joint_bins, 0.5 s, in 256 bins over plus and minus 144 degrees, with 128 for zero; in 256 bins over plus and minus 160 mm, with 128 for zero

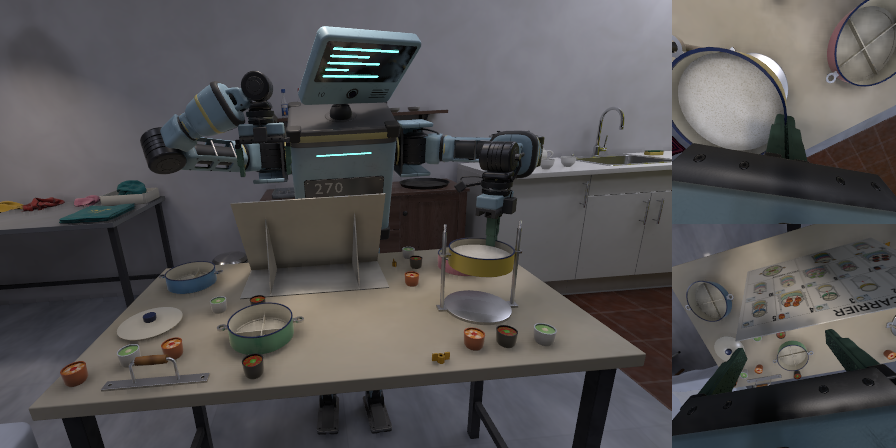R joints 121 50 -58 129 -59 116 -93, 319 -223 1164, 0 -1 -100, 0 100 -1, 110. L joints 107 64 -82 111 89 -93 -91, 457 335 976, 0 -1 -100, -67 74 -1, 2. Torso joints 442. Base. Camera 1261 -93 1287, -96 5 -29, 7 100 -5

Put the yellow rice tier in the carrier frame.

128 128 128 128 128 128 128 255 123 127 122 127 122 137 128 0 127 128 128 128
